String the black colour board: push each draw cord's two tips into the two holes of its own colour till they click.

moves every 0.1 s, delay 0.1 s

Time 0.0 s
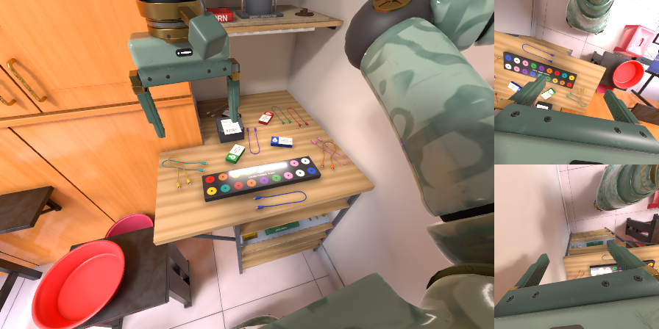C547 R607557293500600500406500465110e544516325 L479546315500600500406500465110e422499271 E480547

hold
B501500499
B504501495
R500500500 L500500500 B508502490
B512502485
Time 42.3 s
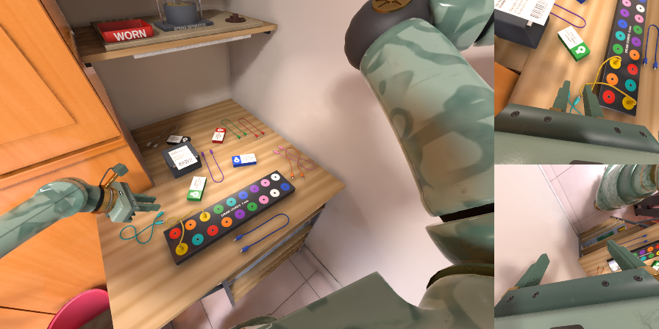C547 R607557293500600500406500465110e544516325 L427628328548574548571500429026e378574234 E480547

L493517501510485491500
L497520500507490494500
L499519500504495497500
L500517500
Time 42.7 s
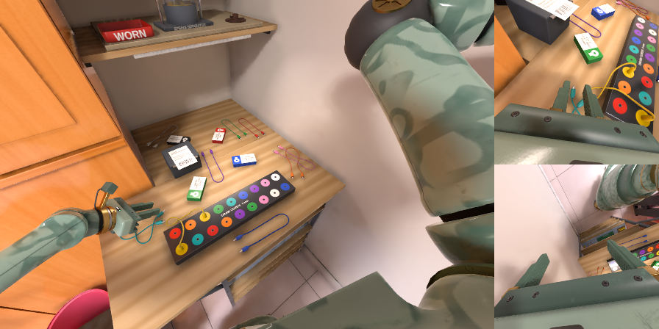C547 R607557293500600500406500465110e544516325 L424636328546563563581500441026e380581227 E480547

L500512500
hold
hold
hold
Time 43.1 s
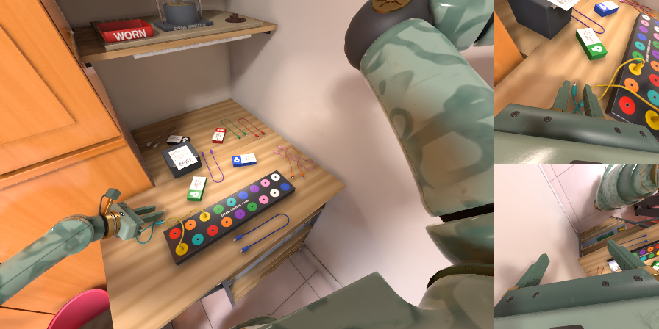C547 R607557293500600500406500465110e544516325 L424639328545563563581500441026e381582227 E480547

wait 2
L501506501
L502512502
L501513501500499500500
L500510500
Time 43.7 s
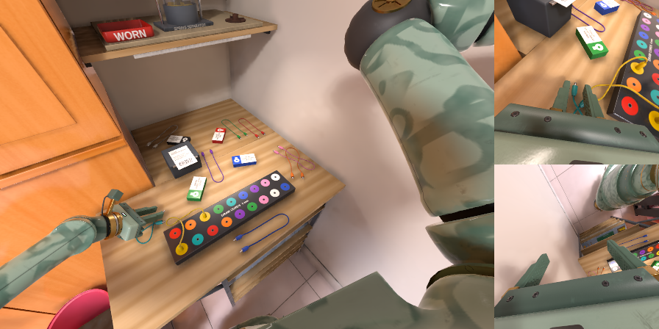C547 R607557293500600500406500465110e544516325 L425642329545563563581500441026e382584228 E480547

L500509499
L500506499
hold
L500504498
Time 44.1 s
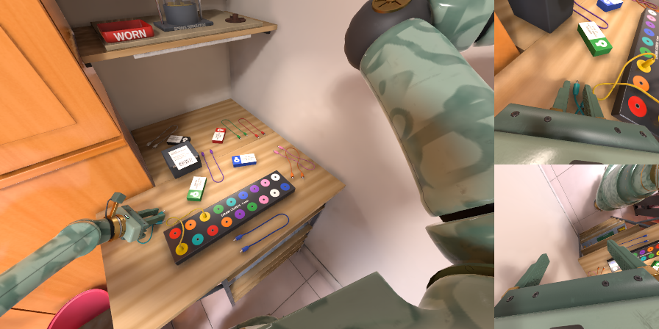C547 R607557293500600500406500465110e544516325 L424645329545562564582500442025e383585228 E480547

L500504498500501501475
hold
hold
hold
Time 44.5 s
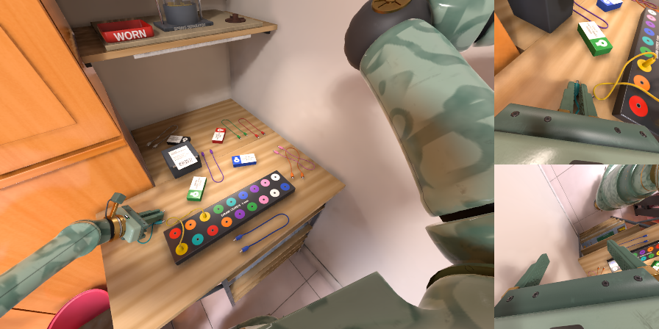C547 R607557293500600500406500465110e544516325 L424645329545562564581500442011e383586228 E480547

hold
hold
L503494498501503501500
L505485499503506503500
L506477501506510508500
